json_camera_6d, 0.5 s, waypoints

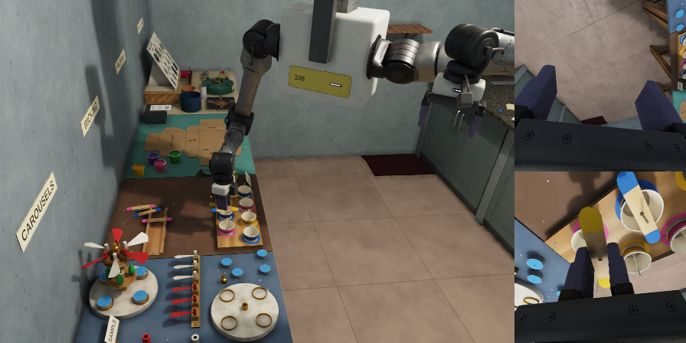R -121 118 1473, -3 85 52, 30 -49 82, 20. L 421 -105 903, -3 85 53, -88 -27 39, 94. Base. Camera 1000, 3 -85 -53
{"right": {"position": [-0.121, 0.118, 1.473], "rotation": [-0.952, -0.183, 0.245, 0.304, -0.486, 0.819], "gripper": 0.020}, "left": {"position": [0.421, -0.105, 0.903], "rotation": [-0.470, 0.453, -0.757, -0.882, -0.269, 0.386], "gripper": 0.094}, "base": [0.000, 0.000, 0.000]}

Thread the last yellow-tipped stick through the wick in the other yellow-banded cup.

{"right": {"position": [-0.035, 0.115, 1.501], "rotation": [-0.999, -0.001, -0.047, -0.040, -0.517, 0.855], "gripper": 0.017}, "left": {"position": [0.421, -0.105, 0.903], "rotation": [-0.470, 0.453, -0.758, -0.882, -0.269, 0.386], "gripper": 0.094}, "base": [0.000, 0.000, 0.000]}
